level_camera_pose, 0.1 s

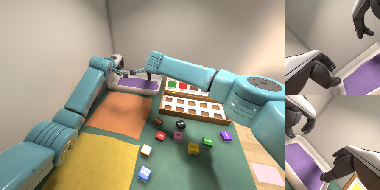R 42 344 580, 3 93 38, 5 -38 92, 61, tips 22 15 127, 22 104 125, 4 77 123. L -118 345 618, 6 87 50, -9 50 -86, 31, tips 15 -24 124, 21 -70 125, 4 -70 125. Base. Head 0 40. Camera 462, 0 64 77, 100 0 0
R511586395503593538505462592061t500500500i500500500m500500500 L471586405506587550491550414031t500500500i500500500m500500500 B500500500 E500500

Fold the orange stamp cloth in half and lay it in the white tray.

R511586395503593538505462592095t493474496i500502499m500526502 E501500
